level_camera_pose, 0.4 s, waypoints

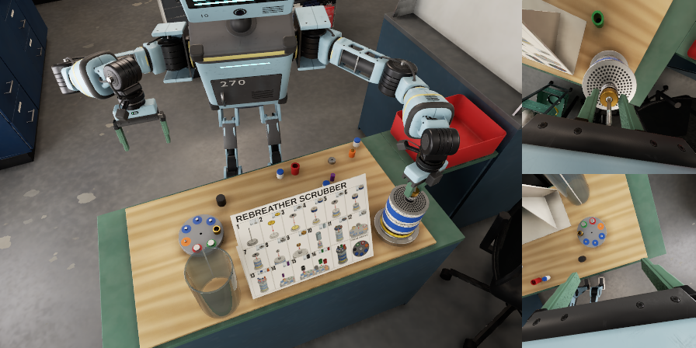R -369 709 701, 5 97 -25, -97 -1 -23, 110. L 419 850 602, 0 100 0, 88 0 47, 36. Base. Camera 1084, -4 78 62, 100 5 0
R408677425505597475403499477110 L605712400500600500588500547036 B500500500

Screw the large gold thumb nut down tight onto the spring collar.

L605712400499600500513500599044
